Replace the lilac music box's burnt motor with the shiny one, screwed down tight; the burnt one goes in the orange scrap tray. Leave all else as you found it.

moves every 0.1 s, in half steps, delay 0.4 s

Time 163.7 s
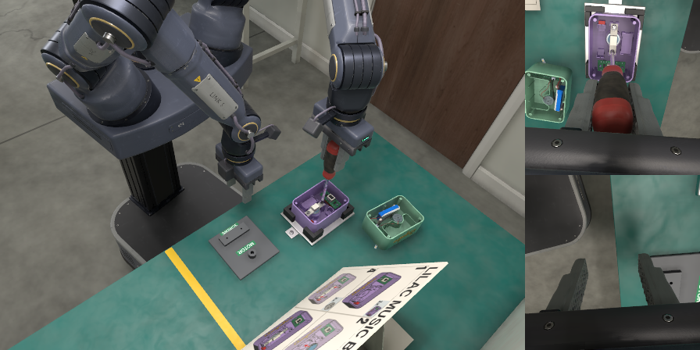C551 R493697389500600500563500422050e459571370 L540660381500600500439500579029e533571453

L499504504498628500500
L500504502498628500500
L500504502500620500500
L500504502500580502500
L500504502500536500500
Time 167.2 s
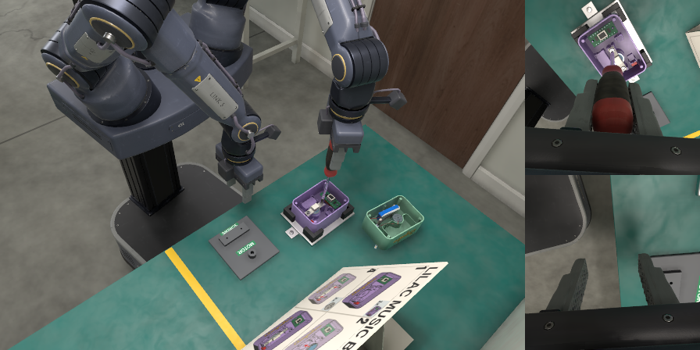C551 R493697389500600500563500422050e459571370 L541658381500600500513500401029e515563446

L496500502500374500500
L498500502500382500500
L500508500500430500500
L498514500500478500500
L500512502
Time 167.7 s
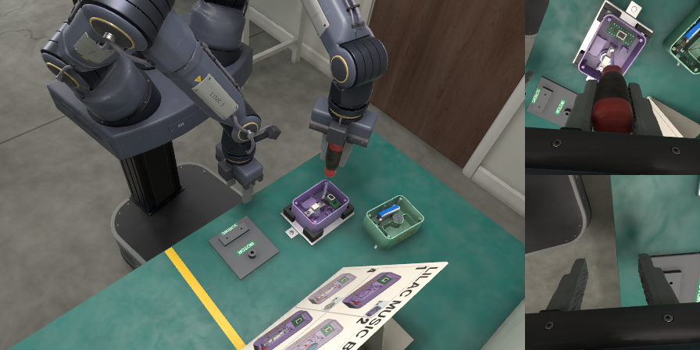C551 R493697389500600500563500422050e459571370 L540658382500600500595500468029e505563442

hold
hold
L498504502500550500500
L498504502500596500500
L501504504498622500500
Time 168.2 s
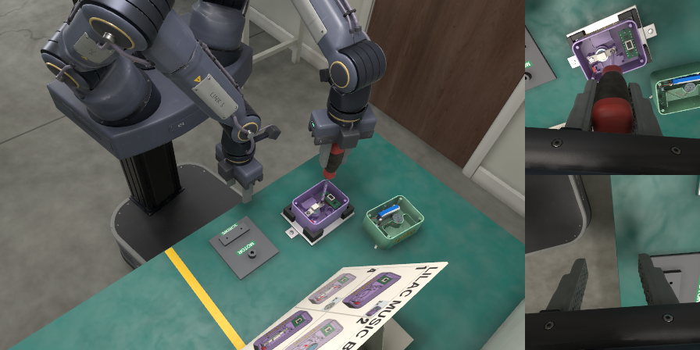C551 R493697389500600500563500422050e459571370 L540660381500600500598500520029e501564438

L501504504498624500500
L500504502500624500500
L500504502500624500500
L502504502500624500500
L500504502498624500500
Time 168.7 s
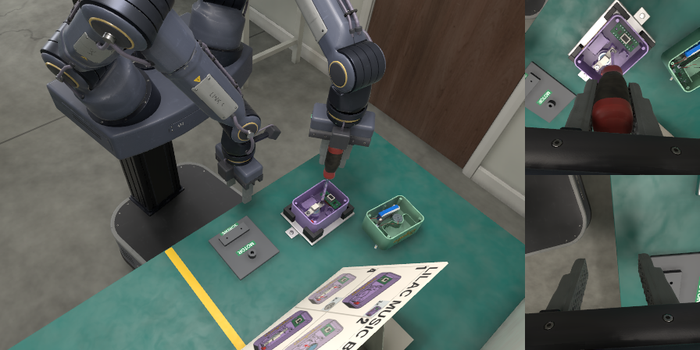C551 R493697389500600500563500422050e459571370 L540660381500600500595500469029e505563441

L500504502500622500500
L500504500500624500500
L500504500500622500500e544514517
L500504502498622500500
L500504502498626500500
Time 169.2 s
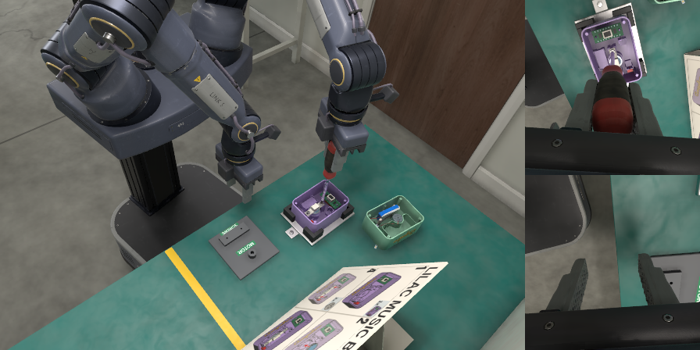C551 R493697389500600500563500422050e459571370 L540660381500600500529500404029e514564445

L498504502498624500500
L498504500500624500500
L498504500500620500500
L498504502500600500500
L498504502498576500500
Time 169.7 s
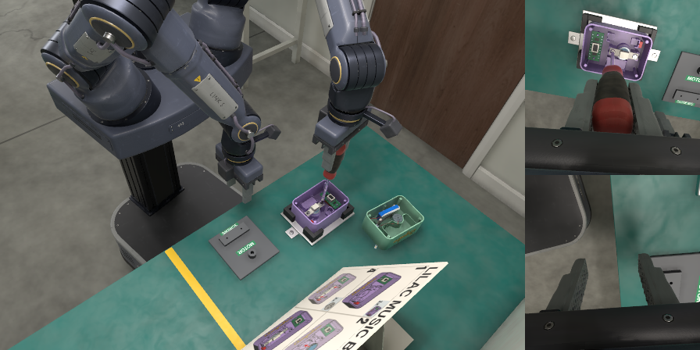C551 R493697389500600500563500422050e459571370 L541660381500600500423500436029e523566449

L498504502498562500500
L498504502500560500500
L498504502500560500500
L498504502500560500500
L498504502500560500500
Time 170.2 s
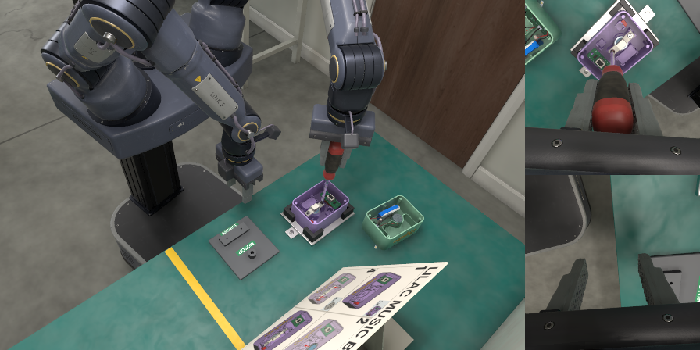C551 R493697389500600500563500422050e459571370 L540660381500600500402500522029e529569452

L500504502500560500500
L500504502500562500500
L500504502500562500500
L498504502498560500500
L498504502498560500500
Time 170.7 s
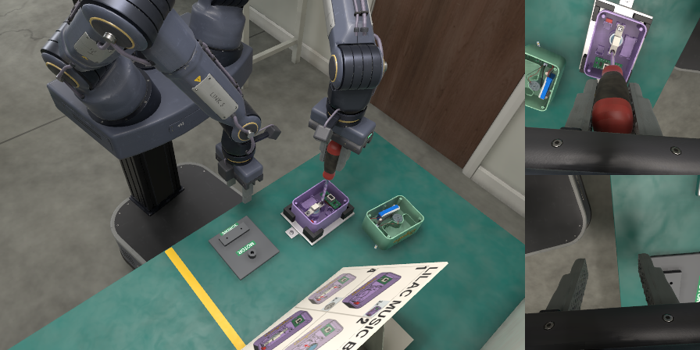C551 R493697389500600500563500422050e459571370 L540660381500600500425500567029e532571453

L498504502500560500500
L498504502500560500500
L498504502500560500500
L498504502498562500500
L500504502498560500500
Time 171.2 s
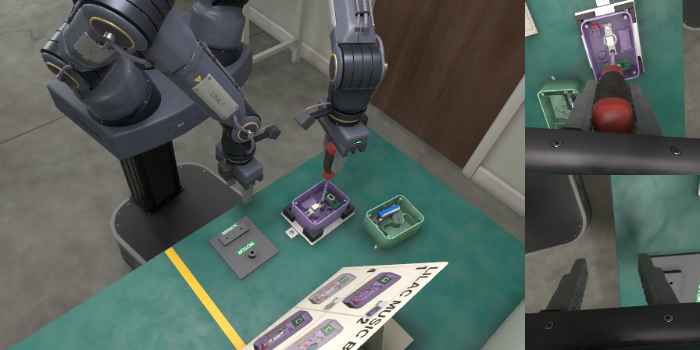C551 R493697389500600500563500422050e459571370 L540660381500600500469500595029e536573454

L500504502500560500500
L498504502500546500500
L498504502500534500500
L498504502498524500500
L498504502500524500500
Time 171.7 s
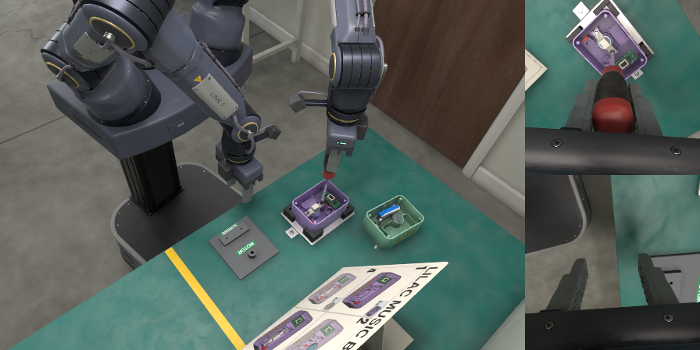C551 R493697389500600500563500422050e459571370 L540660381500600500519500598029e538575455

L498498502500500500500
hold
hold
hold
hold
